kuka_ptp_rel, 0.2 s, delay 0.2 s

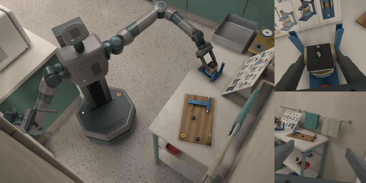R joints 13 39 54 134 -62 88 -12, 392 -350 298, 56 82 -8, 83 -56 3, 128. L joints 66 107 -78 95 -84 38 1, 468 799 84, 64 15 -75, 22 -98 0, 75. Torso joints 583. Base. Camera 1214 -120 1551, -49 20 -85, 49 87 -8

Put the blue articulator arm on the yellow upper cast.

L: PTP_REL {A1 0.06, A2 0.06, A3 0.37, A4 -0.02, A5 0.07, A6 0.44, A7 -0.06}
L: GRIP(92.1)
